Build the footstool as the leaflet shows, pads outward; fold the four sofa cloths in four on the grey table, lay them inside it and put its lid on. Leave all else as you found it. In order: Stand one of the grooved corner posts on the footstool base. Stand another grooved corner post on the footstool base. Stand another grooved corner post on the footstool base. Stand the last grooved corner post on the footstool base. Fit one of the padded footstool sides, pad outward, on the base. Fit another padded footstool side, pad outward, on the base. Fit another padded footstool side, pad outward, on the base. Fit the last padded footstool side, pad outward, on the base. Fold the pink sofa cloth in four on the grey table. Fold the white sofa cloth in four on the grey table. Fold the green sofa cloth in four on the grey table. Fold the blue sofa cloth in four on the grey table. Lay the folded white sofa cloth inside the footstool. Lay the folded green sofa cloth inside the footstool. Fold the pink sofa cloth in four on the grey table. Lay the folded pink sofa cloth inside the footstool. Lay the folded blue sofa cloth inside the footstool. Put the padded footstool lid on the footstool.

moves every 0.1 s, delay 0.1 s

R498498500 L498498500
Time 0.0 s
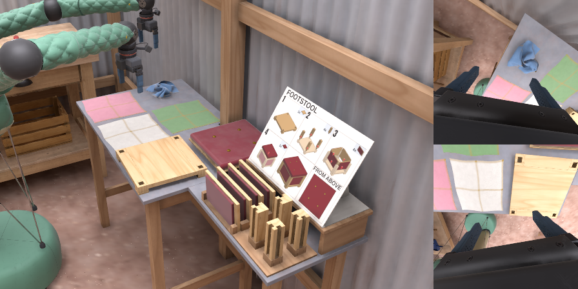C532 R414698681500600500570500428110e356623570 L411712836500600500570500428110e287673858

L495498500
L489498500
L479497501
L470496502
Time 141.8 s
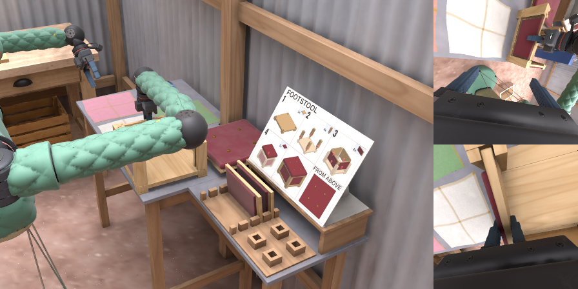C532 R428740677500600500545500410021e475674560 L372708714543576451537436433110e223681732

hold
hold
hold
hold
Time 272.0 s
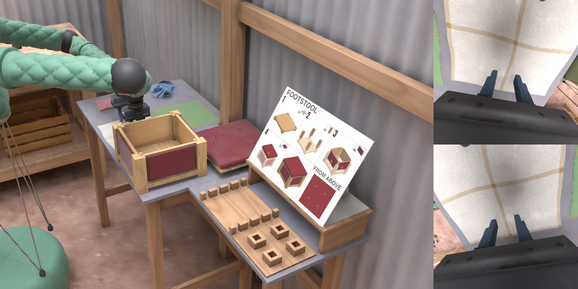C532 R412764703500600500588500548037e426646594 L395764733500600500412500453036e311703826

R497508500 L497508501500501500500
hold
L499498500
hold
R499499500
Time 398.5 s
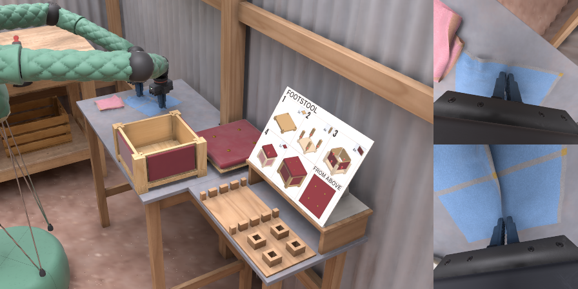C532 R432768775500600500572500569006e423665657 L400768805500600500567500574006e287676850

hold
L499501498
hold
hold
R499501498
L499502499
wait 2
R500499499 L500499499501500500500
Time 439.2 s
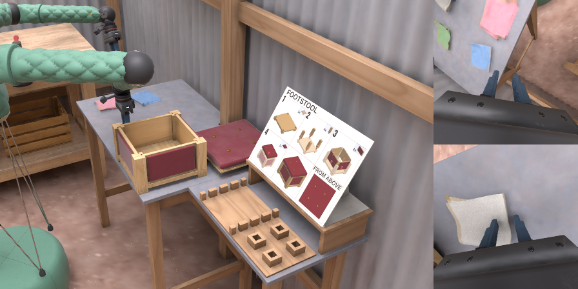C532 R396766724503600494454507589034e429651621 L371729833521590463442542569030e232680860

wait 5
R500499498
hold
hold
hold
R500499499
R500501499
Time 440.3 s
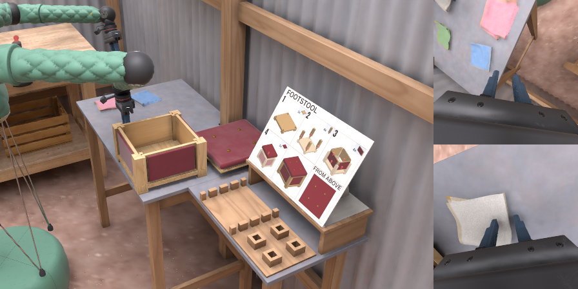C532 R397766723504600494454507589034e429651621 L371729833521590463442542569030e232680860

R500502499
R500503498
R500502498
R500502498
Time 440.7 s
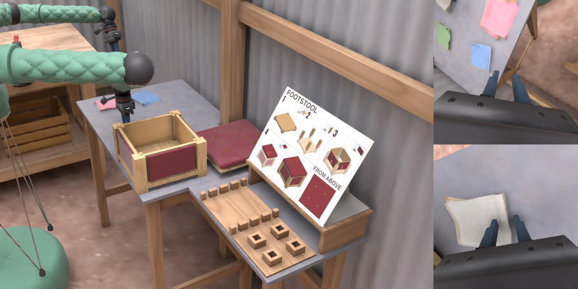C532 R397768723503600494454507589034e429652621 L371729833521590463442542569030e232680860

R500502499500500500493
hold
hold
hold
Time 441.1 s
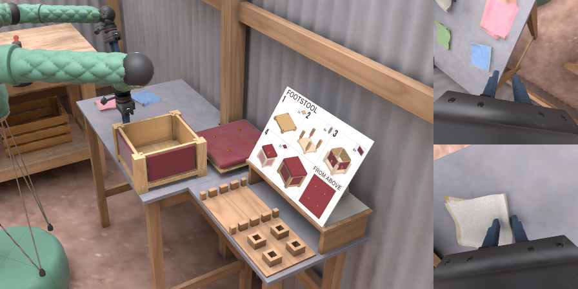C532 R397768723503600494454507589027e429652621 L371729833521590463442542569030e232680860

R500502498499500500494
hold
hold
hold
R499502498500500499493
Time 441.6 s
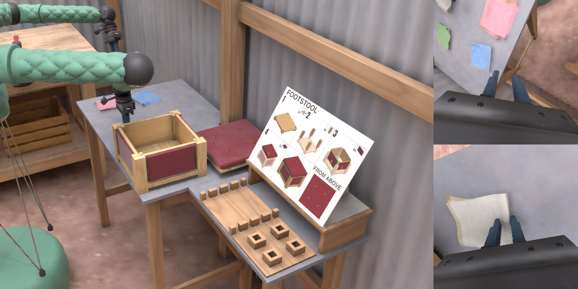C532 R397768723503600493454507589021e429652621 L371729833521590463442542569030e233680860

hold
hold
hold
R500502498500500501495
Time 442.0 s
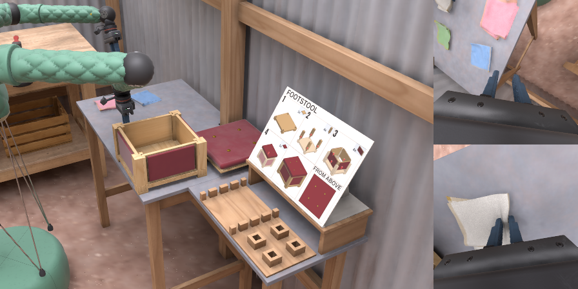C532 R397768723504600493454508589014e429652621 L371729833521590463442542569030e232680860

hold
R500502498
hold
R500502498500501500495
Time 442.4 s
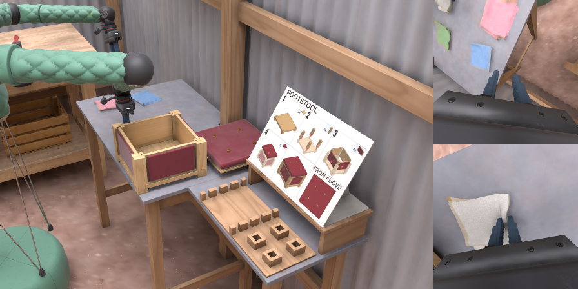C532 R397768723503600493454507588011e429652621 L371729833521590463442542569030e232680860

R500502498500500500495
hold
R500502498
hold
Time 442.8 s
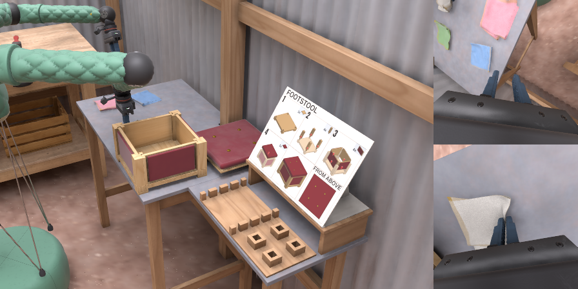C532 R397768724503600493454508588005e429652621 L371729833521590463442542569030e233680860

hold
R499502498501501500490
hold
R500502498500500500500
hold
R500502498
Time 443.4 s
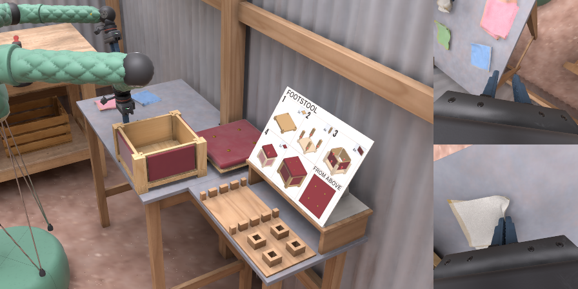C532 R397768724503600493454507589003e429652621 L371729833521590463442542569030e233680860

hold
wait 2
R500496498
R500491497
R501484497500500499500
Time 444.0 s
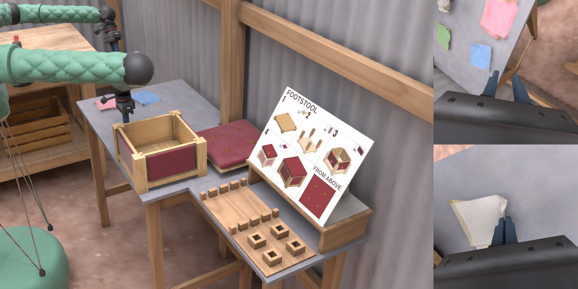C532 R397766723503600493454507589003e429652620 L371729833521590463442542569030e233680860

R501476497
R501468496
R502464494e499480494
R504461493499501500500
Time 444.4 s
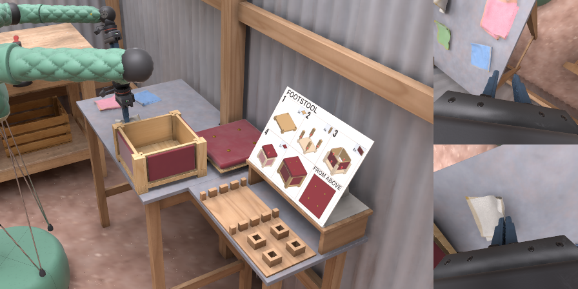C532 R398754722504600493454508589003e428644616 L371729833521590463442542569030e232680860

R504462492
R504463491499500500500
R505463490
R506463490e497480488
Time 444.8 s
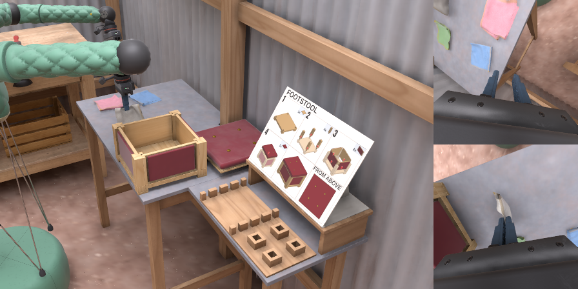C532 R400738719505600492455509589003e427636609 L371729833521590463442542569030e232680861

R505463491
R505462491499500499500
R505463490
R507465488
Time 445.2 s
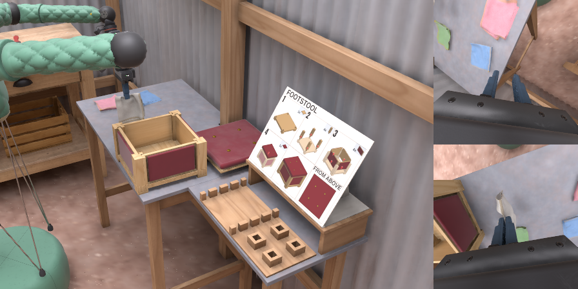C532 R402723715505599491455510589003e425627603 L371729833521590463442542569030e232679860

R509467485e494485485
R510472481e494488481
R512474478
R514478474
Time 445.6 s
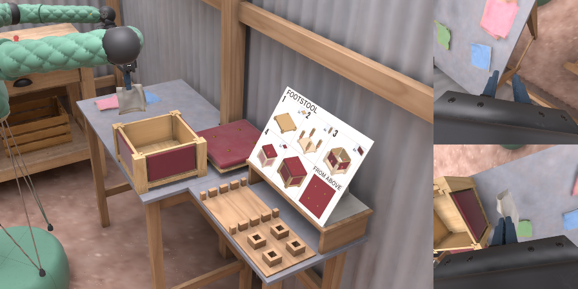C532 R407710708505600492455510589003e422621592 L371729833521590463442542569030e232679860

R516482472
R518483470
R518484469e490499472
R517485469e489498473
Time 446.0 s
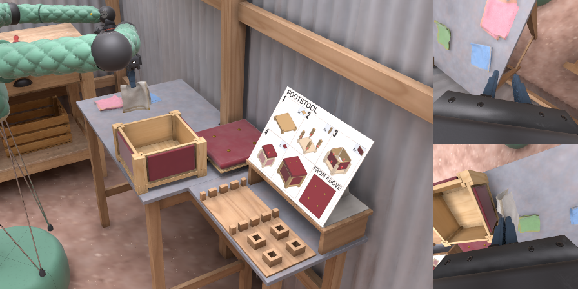C532 R414703696505600492455510589003e417621577 L371729833521590463442542569030e232680860

R517486469
R517488469
R518490469
R518493467
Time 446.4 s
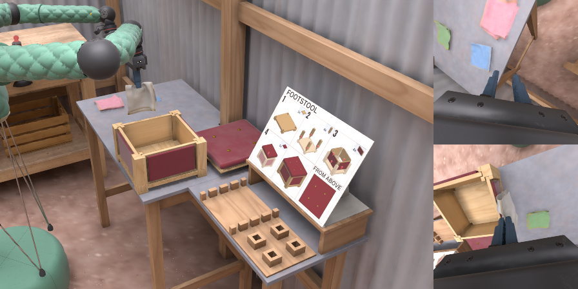C532 R422698683505600492455510589003e411622562 L371729833521590463442542569030e232680860

R518496467e489506477
R518498466
R518498466
R518499466
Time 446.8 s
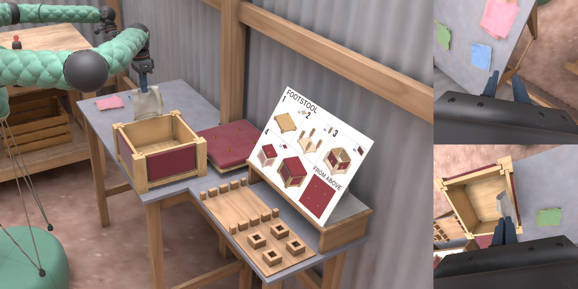C532 R430698669505600492455510589003e405626549 L371729833521590463442542569030e232680860

R518499467
R517500467e488507482
R517501467
R516505469
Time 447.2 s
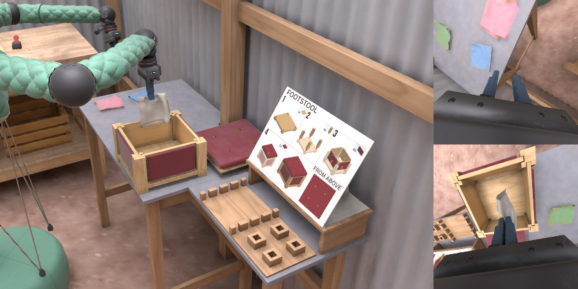C532 R438698655505600492455510589003e398630539 L371729833521590463442542569030e232680860

R515509472
R513515474
R512520477
R509526481e499508498
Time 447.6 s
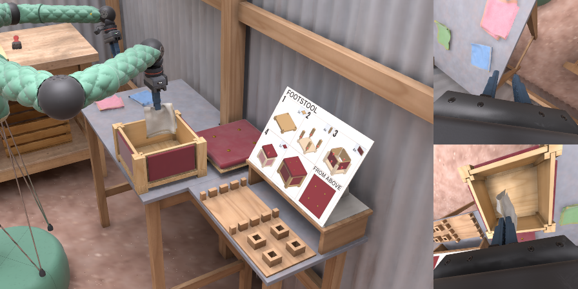C532 R444705644505600491455510589003e393636532 L371729833521590463442542569030e233680860

R507529485e501506500
R505531489e504506504
R504533491e505507505
R502530494e506505506
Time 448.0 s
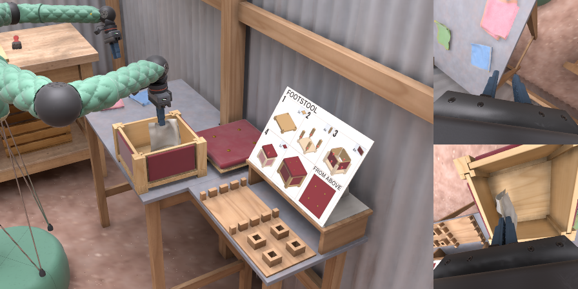C532 R447719638505599491455510589003e392639530 L371729833521590463442542569030e233680860

R500525497
R499518500
R499512500
R499504500
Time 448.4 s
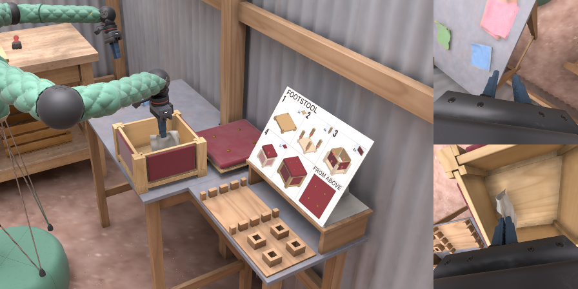C532 R448728638505599491455510589003e393641531 L371729833521590463442542569030e233680860

hold
hold
hold
hold
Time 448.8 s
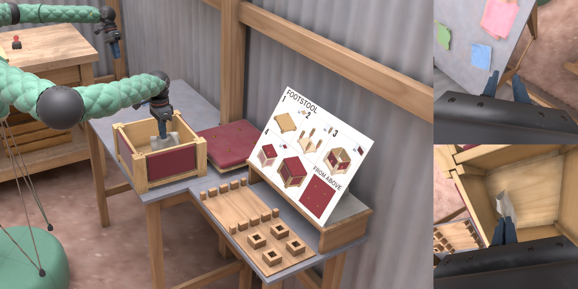C532 R448728638505599491455510589003e393641531 L371729833521590463442542569030e233680860

R498498501
hold
hold
hold
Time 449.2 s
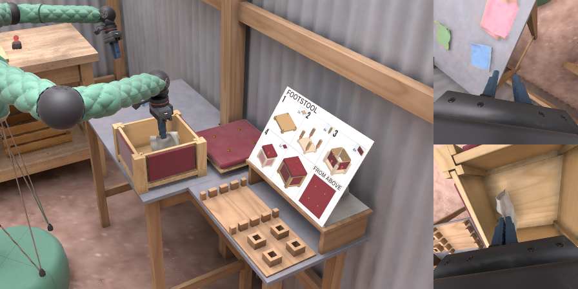C532 R448728638505599491455510589003e393641531 L371729833521590463442542569030e233680860

R499499500
hold
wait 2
R499499498499500500500
R500500496498500499500
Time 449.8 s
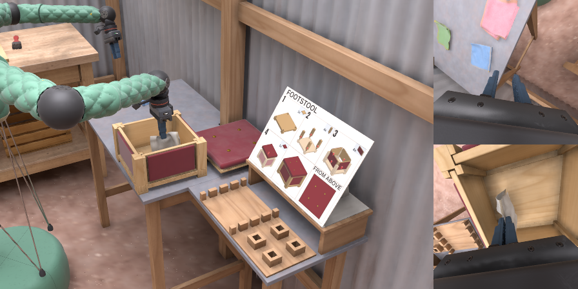C532 R448728638505599491455510589003e393641531 L371729833521590463442542569030e233680860

R502501493497500498500
R502502491496500498500
R503504489495500497500
R502506490494500497500
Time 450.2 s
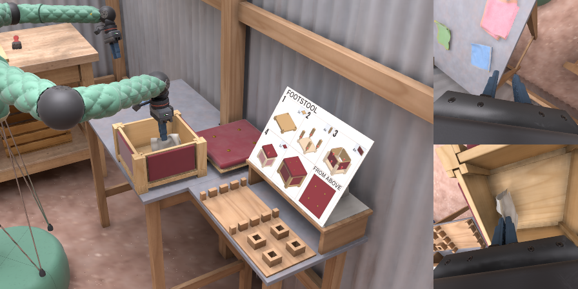C532 R449730635507599486455515588003e393641531 L371729833521590463442542569030e233680860

R500507496494500497500
R496507504495500497500
R493506510496500497500
R491504514497500498500
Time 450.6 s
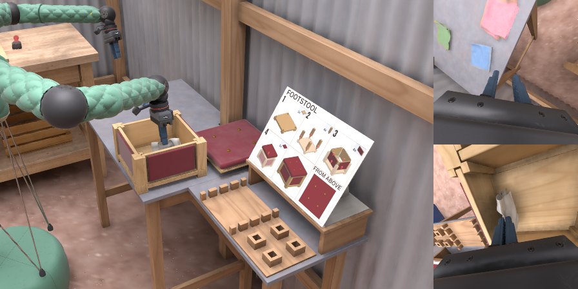C532 R449733634512597479456524587003e396641535 L371729833521590463442542569030e233680860

R490504515e517494523
R490505515499500500500
R491507515500500500500
R491509514501500501500
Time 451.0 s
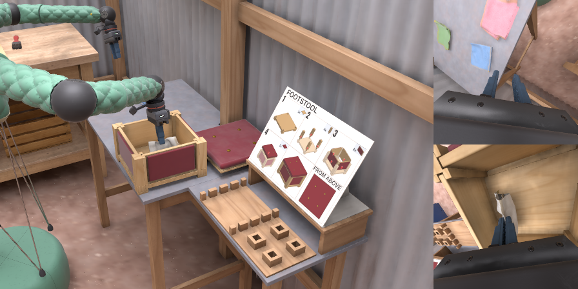C532 R445736641513596476457527586003e401640541 L371729833521590463442542569030e233680861

R491510514502500501500
R491511513503500501500
R492512513504500502500
R492513512505500502500
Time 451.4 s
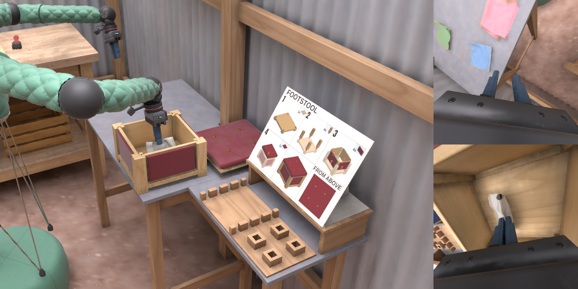C532 R442741647511597479456524587003e404641545 L371729833521590463442542569030e233680860

R493515511505500502500
R493515510505500503500
R493515510505500503500
R494514510505500502500e507503509
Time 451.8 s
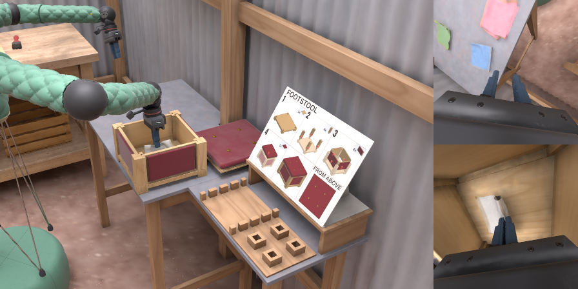C532 R439748652507599486456516588003e405644547 L371729833521590463442542569030e232680860

R493515510506500503500
R494514509506500503500
R494514507505500503500
R495511506505500502500
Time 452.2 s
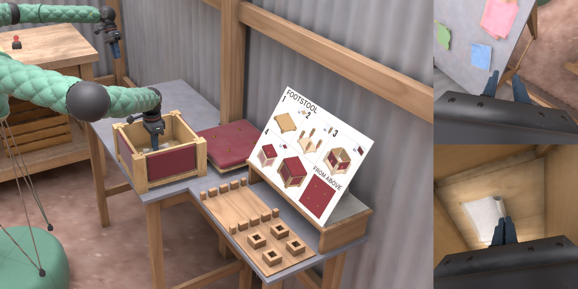C532 R436755656503600493455507589003e406646548 L371729833521590463442542569030e232680860

R497507504504500501500
R498505502502500501500
R499503500501500501500
R499501500
